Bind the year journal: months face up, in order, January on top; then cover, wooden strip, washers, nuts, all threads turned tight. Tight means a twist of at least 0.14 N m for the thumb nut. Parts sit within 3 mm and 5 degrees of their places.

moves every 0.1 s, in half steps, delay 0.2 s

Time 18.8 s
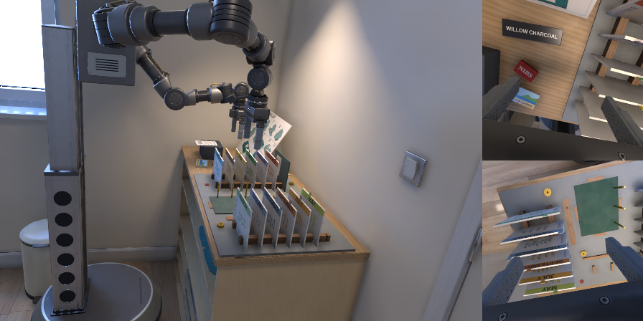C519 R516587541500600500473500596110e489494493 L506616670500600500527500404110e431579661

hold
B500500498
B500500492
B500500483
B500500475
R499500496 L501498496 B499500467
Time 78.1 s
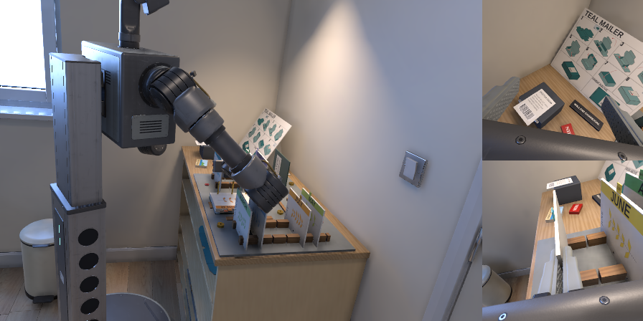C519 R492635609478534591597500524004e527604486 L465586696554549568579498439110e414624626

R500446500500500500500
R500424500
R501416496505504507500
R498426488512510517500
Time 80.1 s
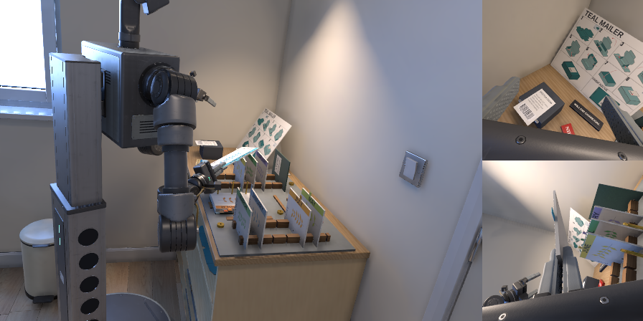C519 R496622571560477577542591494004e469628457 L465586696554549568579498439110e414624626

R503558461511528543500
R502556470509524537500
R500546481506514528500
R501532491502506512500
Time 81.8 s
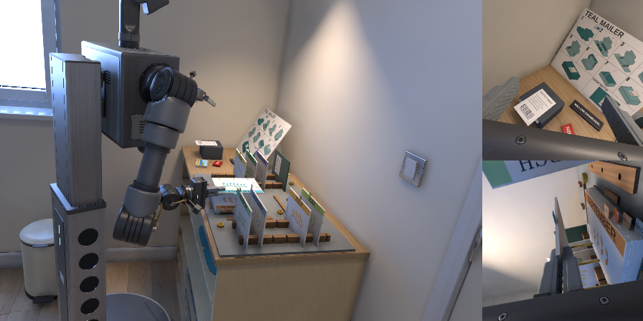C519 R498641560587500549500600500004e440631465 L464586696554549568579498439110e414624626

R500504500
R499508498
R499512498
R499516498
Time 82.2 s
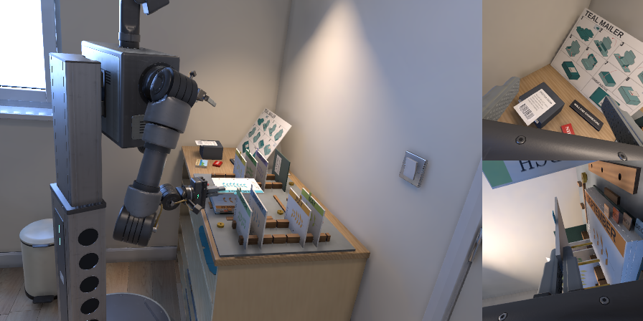C519 R498641560587500549500600500004e440631465 L465586696554549568579498439110e414624626

R500518500495500498500
R500520500489500498500
R500522500484500497500
R500520500486500496500
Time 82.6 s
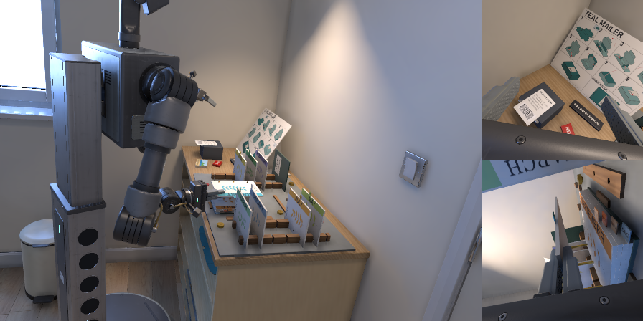C519 R498644559587500549501600500004e440631465 L465586696554549568579498439110e414624626

R501518502486500496500
R501518502486500496500
R500512500
R500504500497500499500
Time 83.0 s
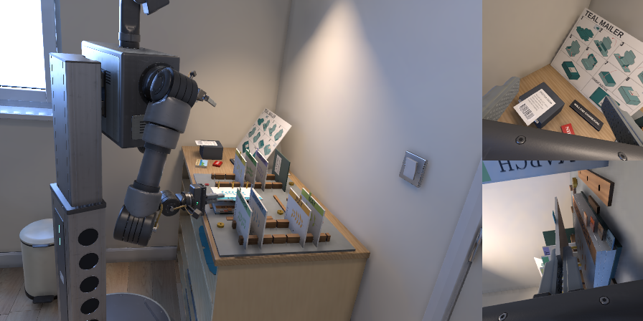C519 R498649559587503549503599488004e440631466 L465586696554549568579498439110e414624626

hold
hold
R499500498500500500514
hold
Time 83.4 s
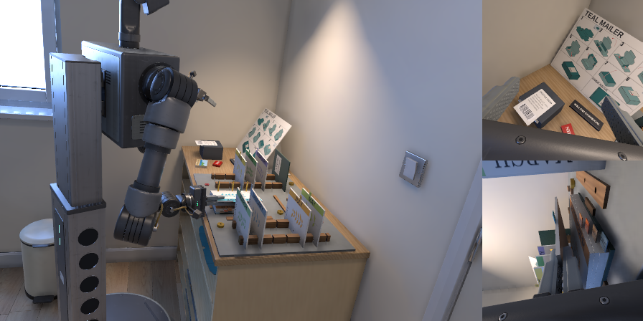C519 R498650560587504549504599484004e440632467 L465586696554549568579498439110e414624626

hold
hold
hold
hold
R498500501
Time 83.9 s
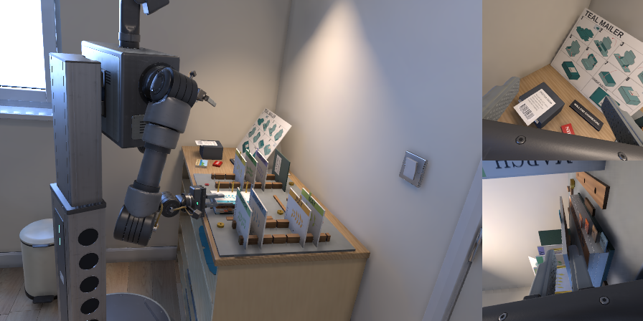C519 R498650559587504549504599484018e440632466 L465586696554549568579498439110e414624626

R493500498498500505500
R485502493495500510500
R471500483e486492486
R457498475
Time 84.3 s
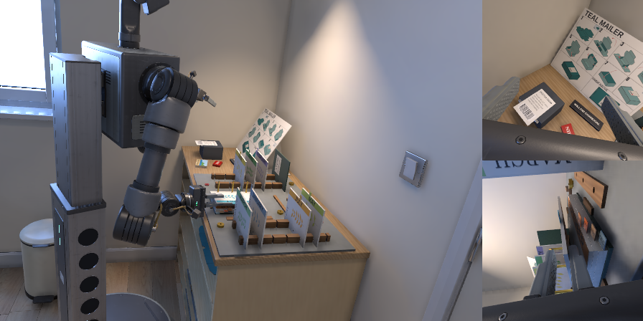C519 R497650559587506549502599484018e439631466 L465586696554549568579498439110e414624626

R451492475
R457484473499498498500
R477462464493488487500
R500440453488474477500
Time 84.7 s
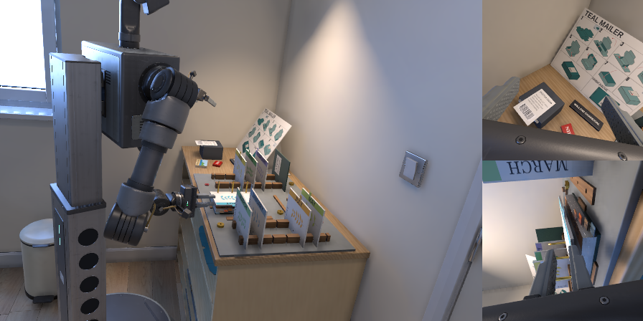C519 R488649554587510549499598482018e435629462 L465586696554549568579498439110e414624626

R525422445483462470500
R542410439481456464500
R554406436480452462500
R561408438478452461500
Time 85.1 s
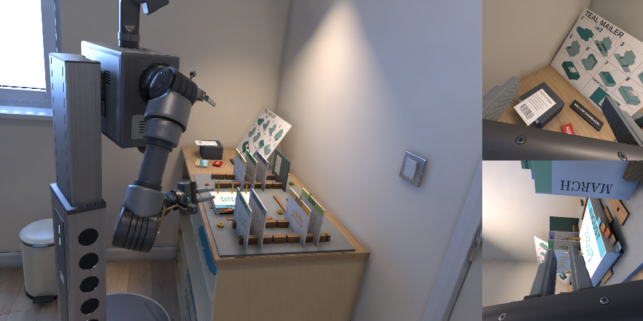C519 R489636544576501565521594474018e446621444 L464586696554549568579498439110e414625626

R567416443477454464500
R572424445477454464500
R579436449477456466500
R592448448479456463500
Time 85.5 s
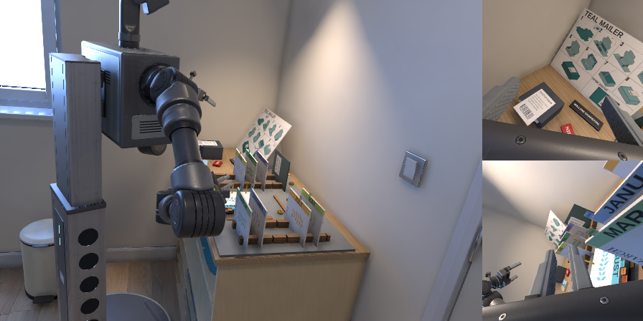C519 R503617530548497588554580473018e484593420 L465586696554549568579498439110e414624626

R602472451482454460500
R611498453485452458500
R611522454490452459500
R611538453494454458500
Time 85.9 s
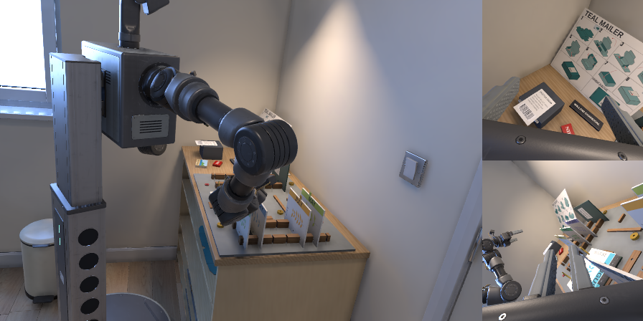C519 R523609520515502599581557486018e514553422 L465586696554549568579498439110e414624626

R610548451492460458500
R610552451489468457500
R596548460489478462500
R580542470486486467500
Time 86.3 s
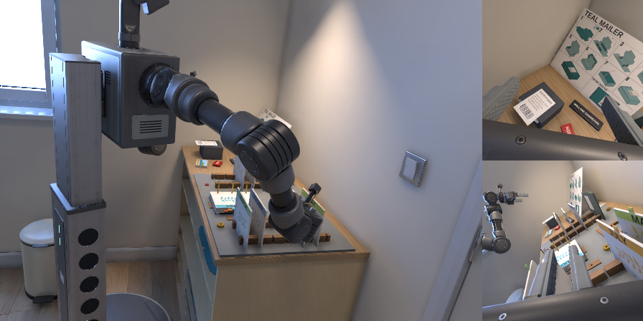C519 R547617509484509598595529513018e516555424 L465586695554549568579498438110e414624626

R568540476483492470500
R555538489482494474500
R544536504479494478500
R529532522481494483500
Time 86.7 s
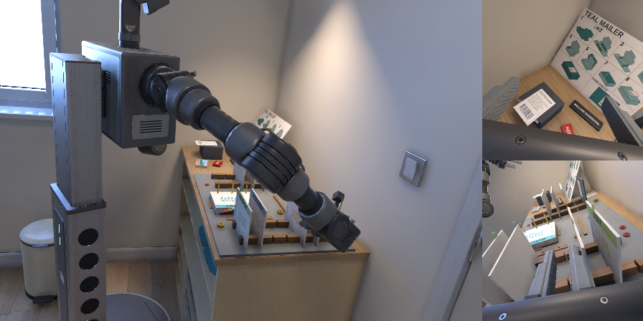C519 R564626503478523595597507521018e520563429 L465586696554549568579498439110e414624626

R508526542488498491500
R491522552
R488516544
R492510531
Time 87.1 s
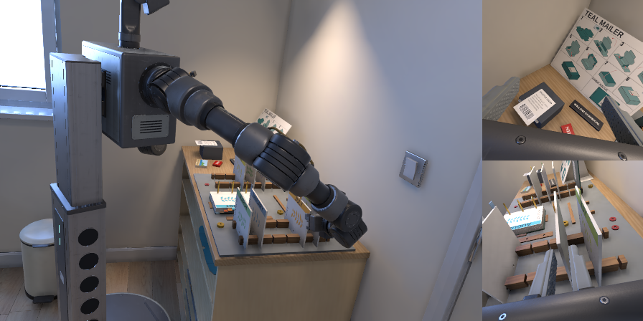C519 R568633509478534591597500524018e526564435 L465586696554549568579498439110e414624626

R496504514
hold
hold
R500500500500500500482
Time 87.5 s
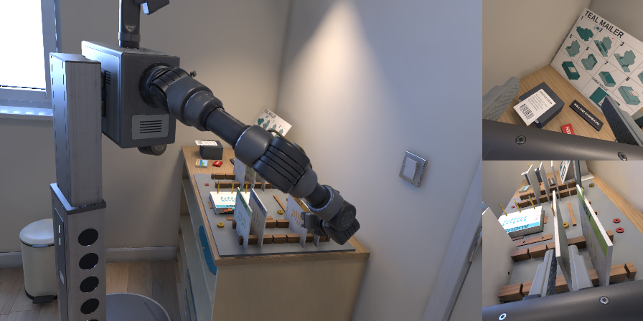C519 R567635514478534591597500523018e526567437 L465586696554549568579498439110e414624626

hold
hold
hold
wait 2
R500496500
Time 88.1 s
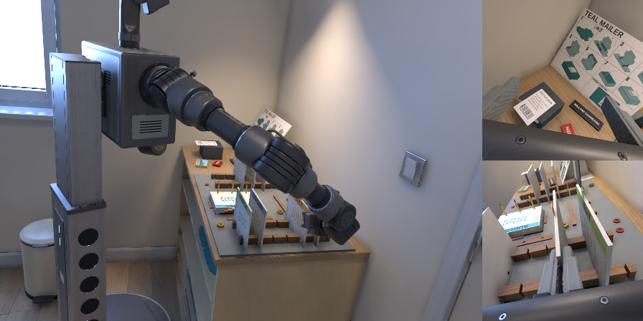C519 R567635514478534591597500524004e526567437 L465586696554549568579498439110e414624626

R500482500
R500462500
R500436500
R496416501503500501500
R485414512512502511500
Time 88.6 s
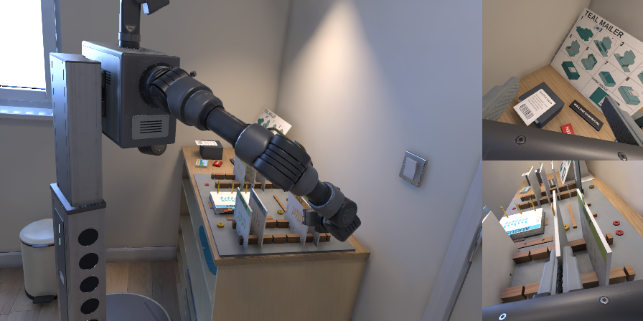C519 R567631514478535591597500524004e526564436 L465586696554549568579498439110e414624626

R471424527521506522500
R457432541526512533500
R444438547529516541500
R429444552529520547500
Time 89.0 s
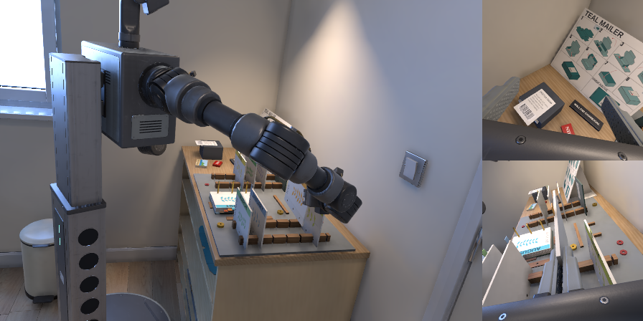C519 R564614517478526594597506522004e523556430 L464586696554549568579498439110e414625626

R418450556530524549500
R412458557528528550500
R409466555526532550500
R406478552524532551500
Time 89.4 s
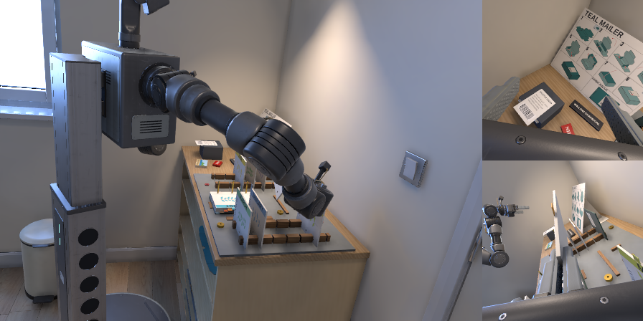C519 R550602528488501599593534511004e519555426 L465586696554549568579498439110e414624626

R404488553524534549500
R407504550523534547500e468620518
R409520549523534547500
R415542547521536548500
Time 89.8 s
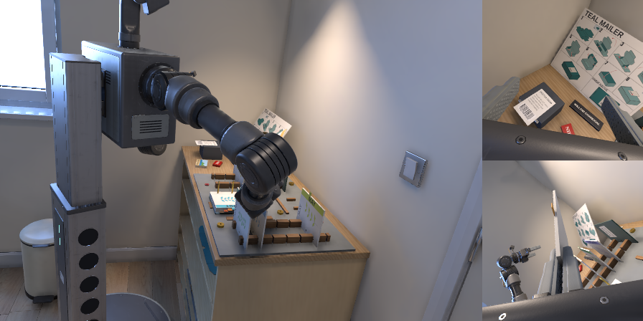C519 R530597540516483597575566499004e516565426 L465586696554549568579498439110e414624626

R422560544520536546500
R430580542520538544500
R437594539518540545500
R449600535515538543500
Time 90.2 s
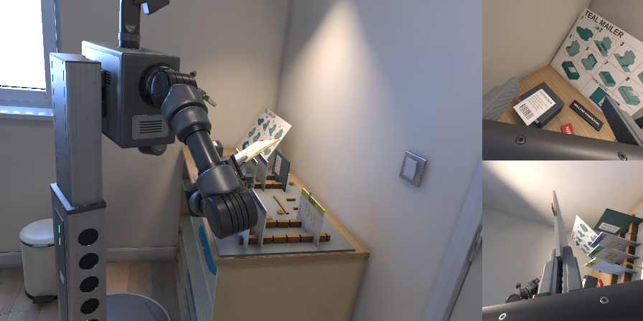C519 R514604549544480587550586494004e498602435 L465586696554549568579498439110e414624626

R458600532515534542500
R466594525513530536500e372552577
R474582518508526529500e390530562
R488556508504514518500
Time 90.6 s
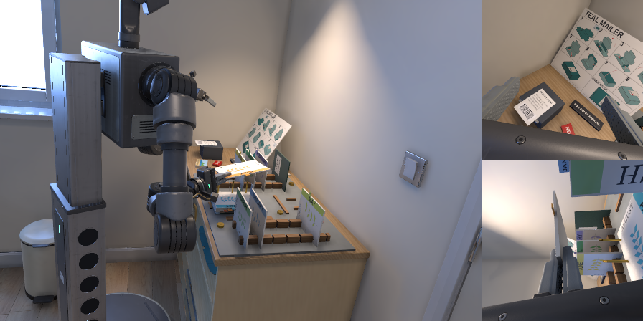C519 R500626557575491566515599497004e465627453 L464586696554549568579498439110e414624626

R496534501
R502516499501500502500
R502508499
hold
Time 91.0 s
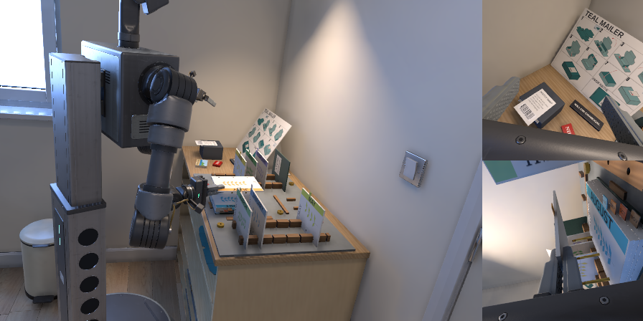C519 R497640560583500556500600500004e450631461 L464586696554549568579498439110e414624626

hold
hold
hold
R500502500
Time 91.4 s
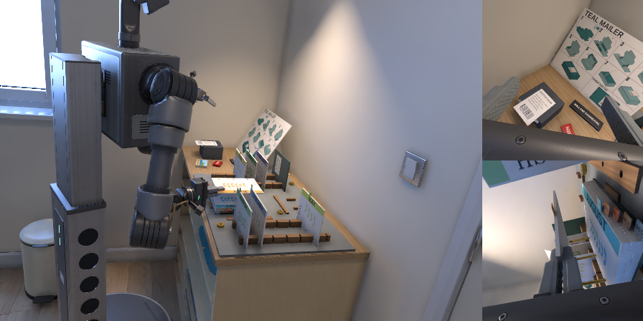C519 R497641559583500556500600500004e450631461 L465586696554549568579498439110e414624626

R501506502
R501512502
R500516500
R500516500495500498500
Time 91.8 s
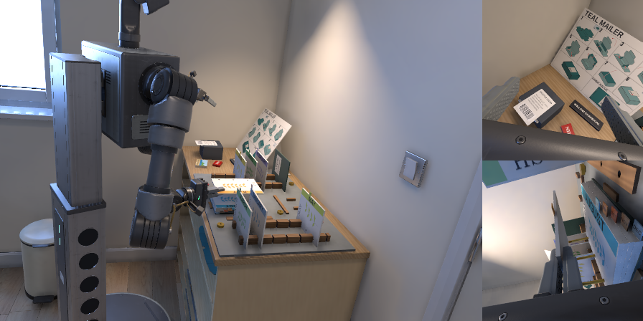C519 R497642560583500556500600500004e450631462 L465586696554549568579498439110e414624626

R500518500488500496500
R500518500486500496500
R498516501486500496500
R499516503486500496500
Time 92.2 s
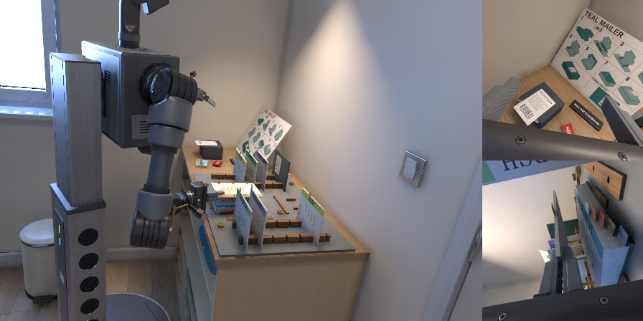C519 R497646560583502556502600494004e450631462 L465586696554549568579498439110e414624626

R499516503486500496500
R498510501
R500504500
hold
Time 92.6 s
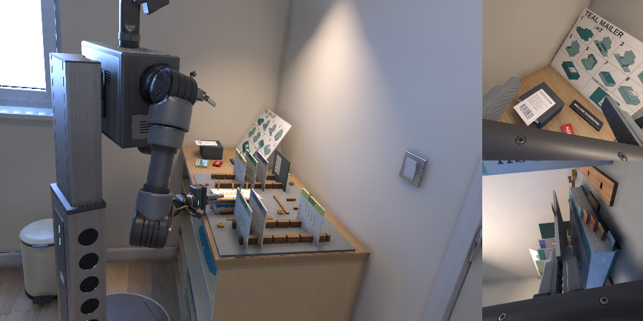C519 R497649560583505555504599485004e450632463 L465586696554549568579498439110e414624626

hold
R500500500500500500514
hold
hold
hold
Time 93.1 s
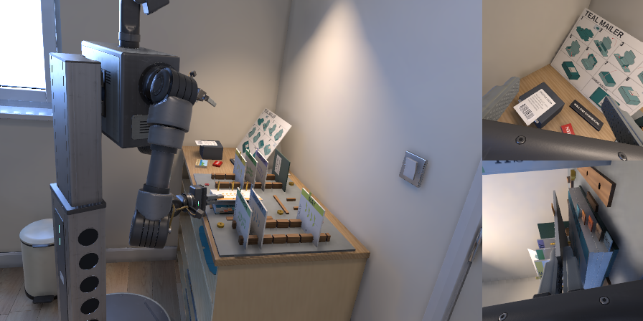C519 R497649560583506556504599484004e450632463 L465586696554549568579498439110e414624626

hold
hold
R498498501498500501500
R494500496496500506500
R487502492494500508500
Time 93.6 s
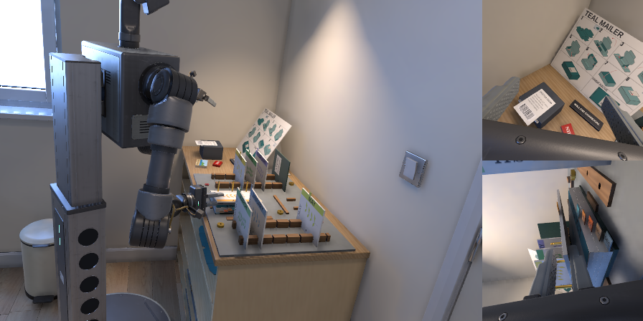C519 R497649560583505556504599484018e450632463 L465586696554549568579498439110e414624626

R473500482e472490480
R459496474e453484474
R455492469e454482472
R459488474498498501500
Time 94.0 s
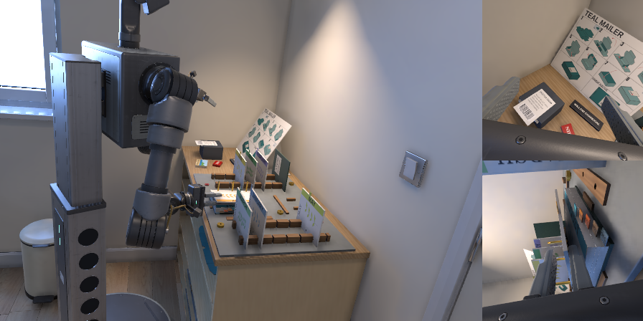C519 R494649558583510555500598481018e447631461 L465586696554549568579498439110e414624626

R471480489492490494500
R487472505485480486500
R501466521479472478500
R510462535474464473500
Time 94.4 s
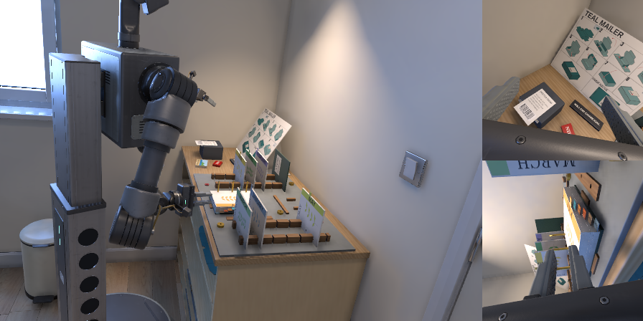C519 R486647553581511558502598479018e441627454 L464586696554549568579498439110e414625626

R518458545471460472500
R524456551468458469500
R532458554467456467500
R535458558467456467500
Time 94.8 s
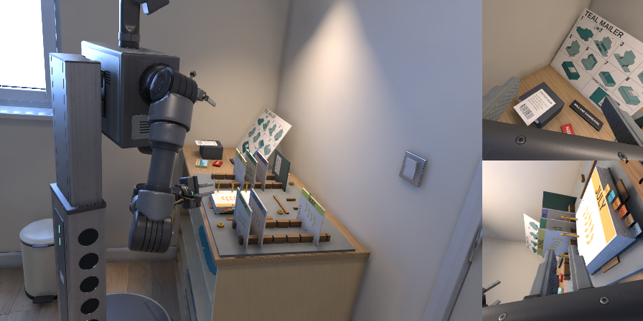C519 R487639560566510574526590465018e456626449 L465586696554549568579498439110e414625626

R540460560467456467500
R541462562469456466500e650464530
R543466563470456464500e659446537
R547470562470456464500
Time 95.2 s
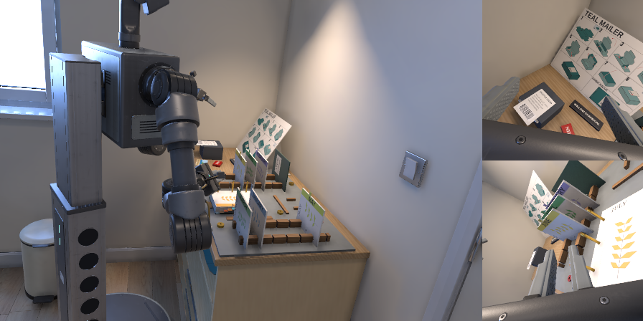C519 R494630572543516589559569459018e482622451 L465586696554549568579498439110e414625626

R550478559472456463500
R551488554476454462500
R550502550485452463500
R549512549490452465500
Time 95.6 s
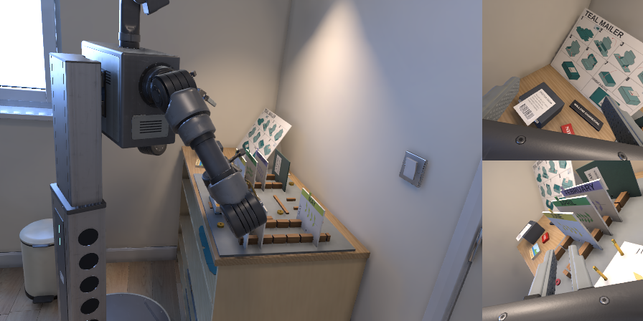C519 R504623586519527594587540471018e514608460 L465586696554549568579498439110e414624626

R543524544494452470500
R539528546499454473500
R529530547500462477500
R519530548502470482500
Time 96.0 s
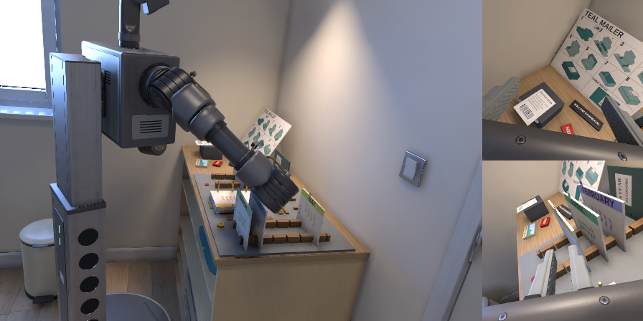C519 R514625596494533594599513501018e531594469 L465586696554549568579498439110e414625626

R504528554501482491500
R490524556
R486518550
R489514536
